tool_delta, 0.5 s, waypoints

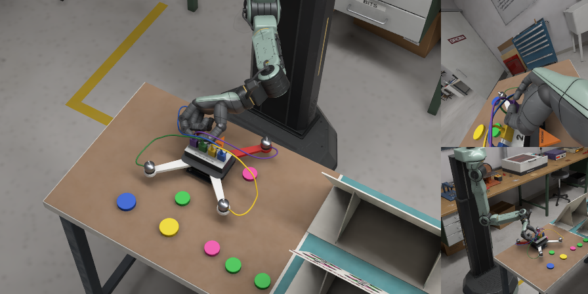R -63 1556 1131, -43 39 -81, -87 7 49, 6, tips 26 37 129, 24 71 131, 8 53 79, -13 51 70. Camera 1650, 0 81 58, 100 0 0

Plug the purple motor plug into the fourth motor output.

R509499501495500499498t496502499i500501499m499500510r500498510
